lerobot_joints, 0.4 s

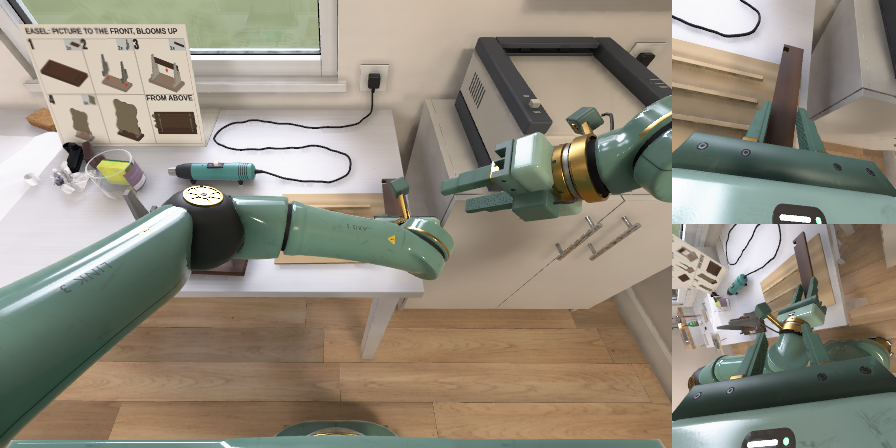R joints 114 73 -113 135 93 -46 -92, 429 -181 260, 39 56 -74, -6 -78 -62, 47. L joints 74 -12 -107 71 48 -91 -49, 527 -128 73, 75 -2 -66, -1 -100 2, 35. Torso joints 316. Base. Head 0 54. Camera 148 -1 582, 59 0 -81, 0 -100 0
{"right_j1.pos": 114.2, "right_j2.pos": 72.8, "right_j3.pos": -112.9, "right_j4.pos": 134.9, "right_j5.pos": 93.5, "right_j6.pos": -45.7, "right_j7.pos": -92.1, "right_grip.pos": 43, "left_j1.pos": 74.1, "left_j2.pos": -12.0, "left_j3.pos": -106.6, "left_j4.pos": 70.9, "left_j5.pos": 47.6, "left_j6.pos": -91.4, "left_j7.pos": -49.3, "left_grip.pos": 31, "t1.pos": 316.3, "forward.pos": 0.0, "left.pos": 0.0, "turn_left.pos": 0.0, "pan.pos": -0.1, "tilt.pos": 54.1}

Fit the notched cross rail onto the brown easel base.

{"right_j1.pos": 115.4, "right_j2.pos": 69.7, "right_j3.pos": -111.5, "right_j4.pos": 131.7, "right_j5.pos": 101.8, "right_j6.pos": -45.2, "right_j7.pos": -84.4, "right_grip.pos": 43, "left_j1.pos": 81.5, "left_j2.pos": 3.3, "left_j3.pos": -101.1, "left_j4.pos": 92.7, "left_j5.pos": 53.5, "left_j6.pos": -82.5, "left_j7.pos": -55.2, "left_grip.pos": 0, "t1.pos": 315.2, "forward.pos": 0.0, "left.pos": -0.1, "turn_left.pos": 0.0, "pan.pos": -0.2, "tilt.pos": 54.0}
